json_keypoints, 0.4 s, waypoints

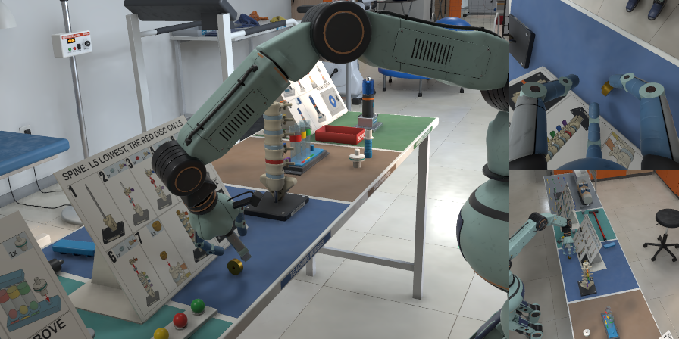R 448 272 61, -5 -57 -82, 3 82 -57, 49, tips 0 -32 147, 28 17 147, -29 17 147. Base. Camera -124 1202 590, 46 -83 -32, -88 -47 -5
{"arm": {"points": [454.2, 340.3, 158.9, 447.3, 243.3, 80.6, 449.2, 300.1, 40.8], "thumb": [0.0, -32.5, 146.6], "index": [27.9, 16.6, 146.6], "middle": [-28.7, 16.8, 146.5]}, "base": [0.0, 0.0, 0.000]}

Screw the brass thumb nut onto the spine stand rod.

{"arm": {"points": [456.7, 345.4, 154.0, 443.4, 244.6, 81.4, 450.3, 298.6, 38.4], "index": [27.7, 16.5, 146.6]}}
